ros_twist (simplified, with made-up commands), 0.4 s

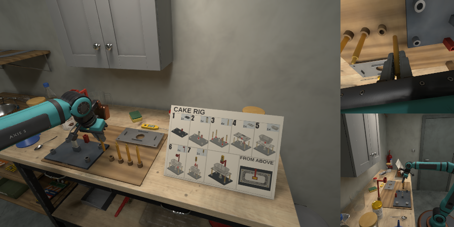R 490 -168 123, 33 -4 -94, 10 99 0, 11. Base. Camera -114 -593 611, 86 14 -49, 14 -99 -5

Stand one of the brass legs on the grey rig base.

twist: {linear: {x: 0.076, y: 0.225, z: 0.015}, angular: {x: 0.00, y: 0.00, z: 0.00}}
gripper: {position: 0.000}
cmd_vel: {linear: {x: 0.000, y: 0.000}, angular: {z: 0.000}}
